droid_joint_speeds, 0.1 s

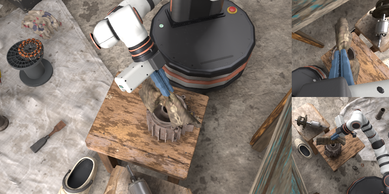R joints 48 61 81 -100 100 149, 484 -336 633, 55 34 -76, 53 -85 1, 3. Torso joints 252. Camera 857 -475 1314, -47 10 -88, 26 97 -3

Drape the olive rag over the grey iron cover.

[-0.91, 0.34, 0.23, 0.43, -0.79, -0.08, 1.00, 0.000]
